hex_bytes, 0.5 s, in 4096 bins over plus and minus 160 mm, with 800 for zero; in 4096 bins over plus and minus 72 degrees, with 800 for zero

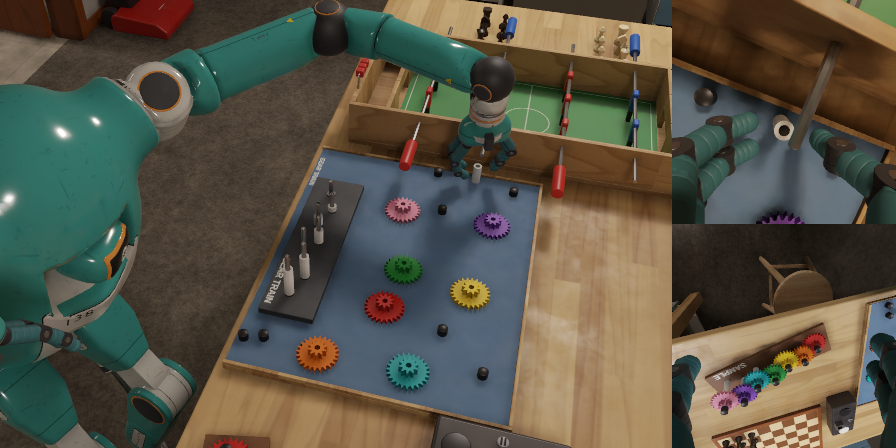R -332 701 455, 26 96 11, 36 -20 91, 126, tips 0 -75 146, 12 74 147, -12 74 147. L 266 898 1082, 7 97 25, 99 -9 6, 39, tips 0 29 146, 12 -28 147, -12 -27 147. Base. Camera 952, 0 70 72, 100 0 0

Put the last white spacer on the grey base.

800800800800800800000800800800800800800800800800806800898800800800B0B800800800800800800800800800800800800
